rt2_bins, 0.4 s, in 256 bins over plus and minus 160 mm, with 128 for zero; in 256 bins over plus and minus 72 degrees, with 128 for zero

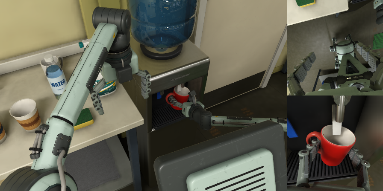R 723 -278 743, 92 -12 -37, -19 -96 -18, 77. L 475 82 1112, 0 0 -100, 0 -100 0, 116. Camera 40 210 1587, 65 -28 -71, -43 -90 -3

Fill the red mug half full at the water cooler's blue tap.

0 127 135 132 152 127 136 114 128 128 128 128 128 128 0
